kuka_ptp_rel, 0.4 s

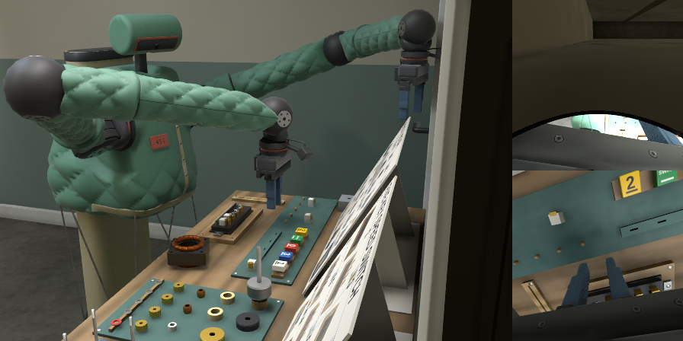R joints 123 48 -118 119 -73 77 -126, 662 -201 59, -1 0 -100, 17 -99 0, 25. L joints 115 29 -99 78 -70 98 -131, 882 125 245, 0 0 -100, 0 -100 0, 110. Torso joints 486. Camera 1260 -1221 491, -51 81 -29, 85 53 -1

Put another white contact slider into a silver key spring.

R: PTP_REL {A1 -2.89, A2 -7.16, A3 0.89, A4 -7.70, A5 1.11, A6 -1.59, A7 1.29}
L: PTP_REL {A1 0.10, A2 -0.03, A3 0.03, A4 0.03, A5 0.03, A6 0.07, A7 0.07}
SET_torso({t1 -0.9})
